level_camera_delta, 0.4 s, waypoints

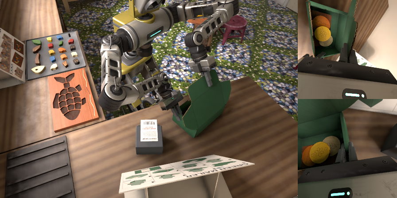R 155 803 557, 48 69 -54, -75 0 -66, 9. L 273 647 634, 40 80 -44, 53 -60 -60, 2. Base. Camera 867, 0 77 64, 100 0 0

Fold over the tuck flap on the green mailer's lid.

R500500500501499500492 L508494491500500500498 B500500500
